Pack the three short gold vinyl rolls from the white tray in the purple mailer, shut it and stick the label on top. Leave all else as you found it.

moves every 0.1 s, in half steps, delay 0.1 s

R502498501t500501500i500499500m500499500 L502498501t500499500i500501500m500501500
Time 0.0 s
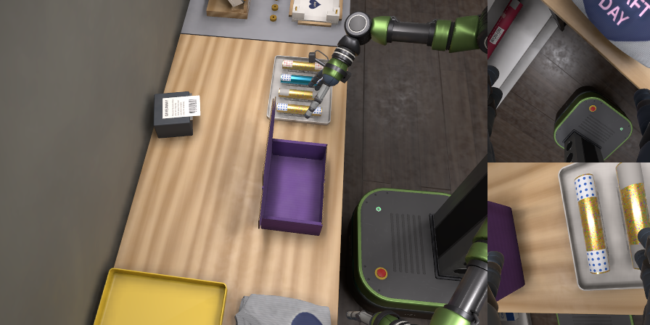C561 R542771458455588484523529593126t500425646i512574647m488574647e648702455 L560772286486599493456500590126t500575645i512426647m488426647e628702341

R501500502t500509500i500491500m500491500 L495498505499502502500t500491500i500509500m500509500
R497500505502500501500t500512500i500488500m500488500 L487496514500506506500t500488500i500512500m500512500
R490500509507502504500t500511499i500489499m500489499 L471494529500512515500t500489500i500511500m500511500
R483500513514502506500t500510499i500490499m500490499 L455490546498520523500t500489500i500511500m500511500
R478500517517502508500t500511500i500489500m500489500 L442488558499524532500t500489500i500511500m500511500
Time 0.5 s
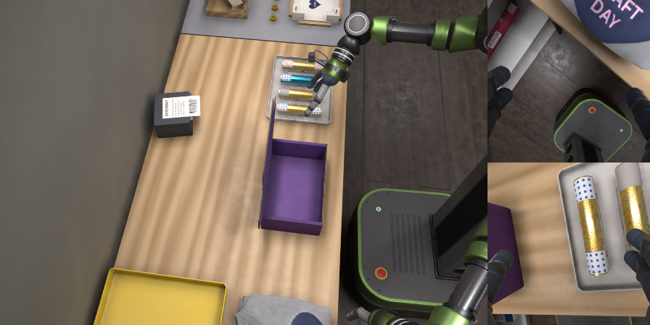C561 R541772459454588485523528593108t500437646i512562647m488562647e648702455 L558772288482598493459499591109t500564646i512438647m488438647e628702342

R474502518519502507500t500512500i500488500m500488500 L433486565498528536500t500489500i500511500m500511500
R474502518519502507500t500512500i500488500m500488500 L429484566498528536500t500489500i500511500m500511500
R474502518519502507500t500512500i500488500m500488500 L430486568498530536500t500489500i500511500m500511500
R474502520519502509500t500512500i500488500m500488500 L430486568500530535500t500489500i500511500m500511500
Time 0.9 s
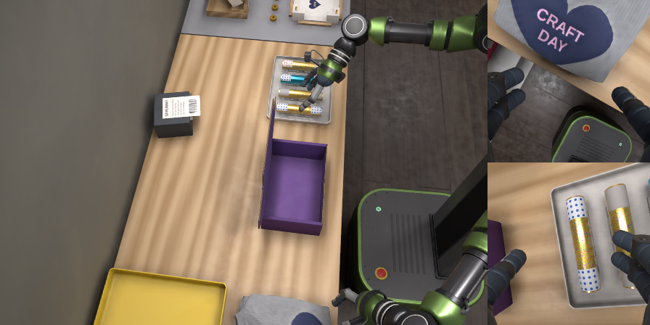C561 R536772462450587495523519595080t500450645i512548647m488548647e647702456 L546769298463593496474494596083t500551646i512451647m488451647e630702344

R474502520519502509500t500512500i500488500m500488500 L429486566500530535500t500489500i500511500m500511500
R474502520519502509500t500512500i500488500m500488500 L427486566498528536500t500489500i500512500m500512500
R472502518519504507500t500501500i500499500m500499500 L429486566498528536500t500489500i500511500m500511500
R472502518519504507500t500505499i500496499m500496499 L429486566498528538500t500496499i500503499m500503499
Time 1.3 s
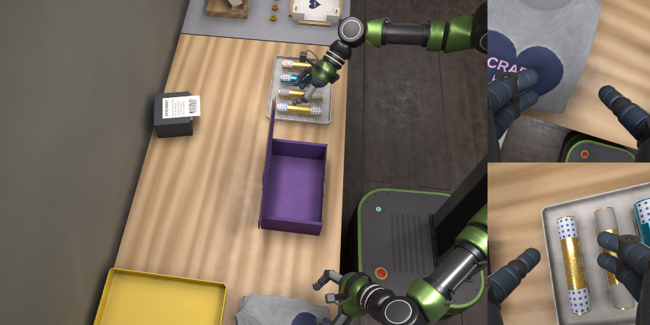C561 R531772465446584506524509597052t500465646i512534647m488534647e645702456 L533767310445584503493491599056t500537646i512464647m488464647e629702344

R472502518521504507500t500504500i500496500m500496500 L429486566500530537500t500496500i500503500m500503500
R474502520521502509500 L427488566500530535500t500496499i500503499m500503499
R474502520519502509500t500504500i500496500m500496500 L427488566498530536500t500491498i500507499m500507499
R474502518519502509500t500504499 L429488564498528536500t500497500i500502500m500502500
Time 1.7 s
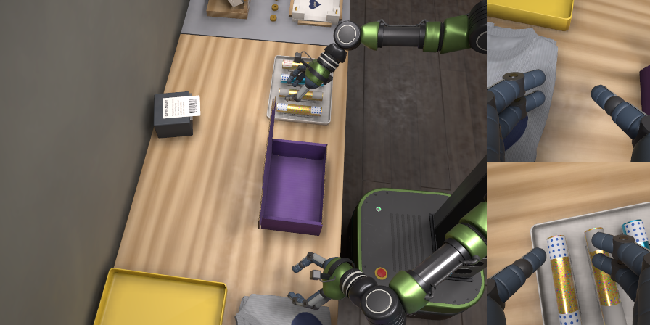C561 R526773469443580517526498597043t500470645i512530646m488530646e643702457 L520765322430570513512493599043t500530646i512470647m488470647e626702342

R474502518519502507500t500509498i500493499m500493499 L431486563498528536500t500494499i500504500m500504500
R480502516516502506500t500502500i500498500m500498500 L441488554500524529500t500504501i500499501m500499501
R485500513512502505500t500505499i500495499m500495499 L456490542500520523500t500504501
Rt500496502i500502501m500502501 L474494526500512515500
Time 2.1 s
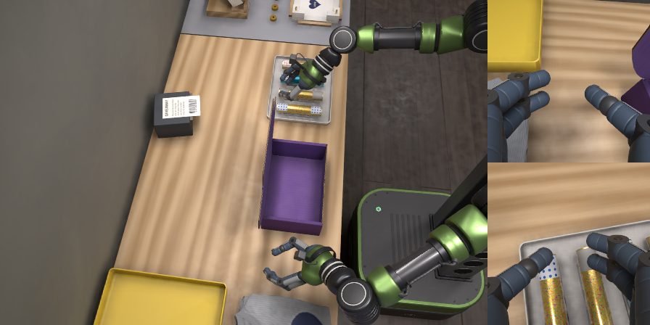C561 R521774472440576526527489596032t500476644i512525646m488525646e640702457 L507763333420555525529498596034t500525645i512474646m488474646e618701339

R497498503t500496501 L489496512i500499500m500499500
hold
hold
hold
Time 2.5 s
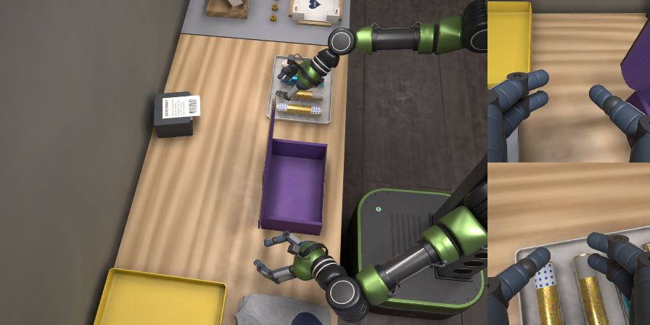C561 R520773473439574528528487595036t500473645i512526647m488526647e639702458 L504762336418550529534500594040t500529646i512472647m488472647e615700338

hold
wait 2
R504498501 L502496501
L504496501
hold
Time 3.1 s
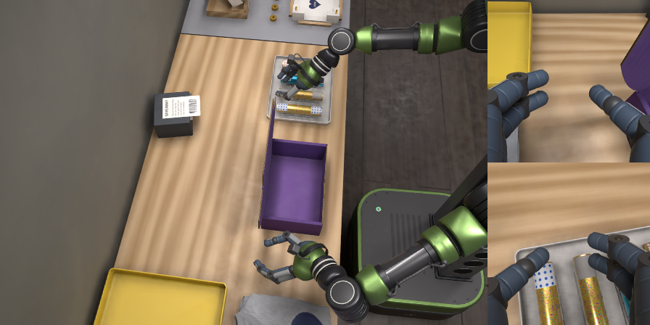C561 R520773473439574528528487595037t500472645i512527647m488527647e639702458 L504762336418550529534500594040t500529646i512472647m488472647e615700338

hold
hold
hold
B495497506
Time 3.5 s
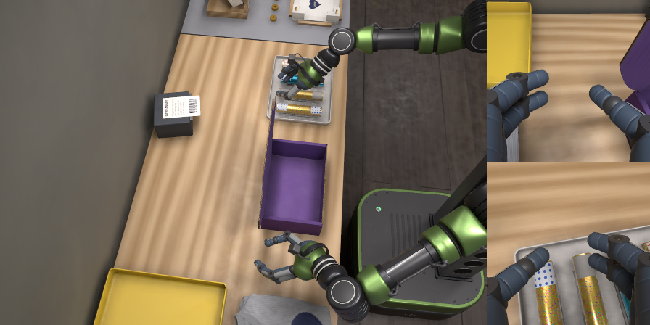C561 R520773473439574528528487595037t500472645i512527647m488527647e640702457 L504762336418550529534500594040t500529646i512472647m488472647e615700338

B484491519
B471483535
R511494503501500502500 L511492503 B464479543
R513494505 B466480540
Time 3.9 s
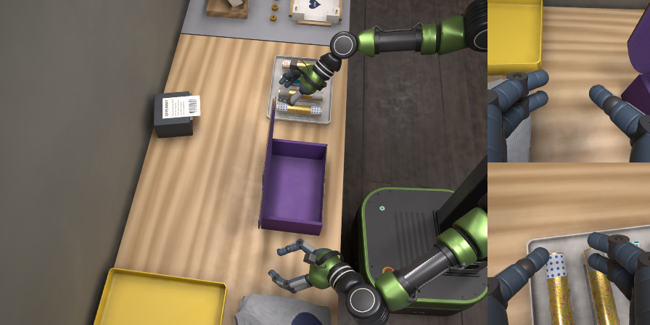C561 R523774467438574524521486597037t500472645i512527647m488527647e643702459 L516763329417550524527500596040t500529646i512472647m488472647e625700339

B477487526
hold
hold
hold
